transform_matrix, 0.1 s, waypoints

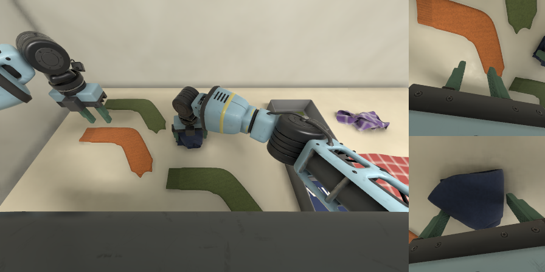R 542 57 827, 7 1 -100, 11 -99 -1, 109. L 500 343 984, 1 0 -100, 1 -100 0, 43. Base. Head 0 54. Camera 166 0 1347, 59 0 -81, 0 -100 0
right matrix: 0.992 0.106 0.072 0.542 0.105 -0.994 0.013 0.057 0.073 -0.005 -0.997 0.827; gripper: 0.109
left matrix: 1.000 0.007 0.010 0.500 0.007 -1.000 0.001 0.343 0.010 -0.001 -1.000 0.984; gripper: 0.043
base: 0.000 0.000 0.000
head: 0.001 0.940

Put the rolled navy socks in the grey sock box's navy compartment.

right matrix: 0.992 0.105 0.073 0.542 0.104 -0.994 0.013 0.056 0.074 -0.006 -0.997 0.824
left matrix: 1.000 0.008 0.015 0.500 0.008 -1.000 -0.005 0.342 0.015 0.006 -1.000 0.984
head: 0.001 0.928
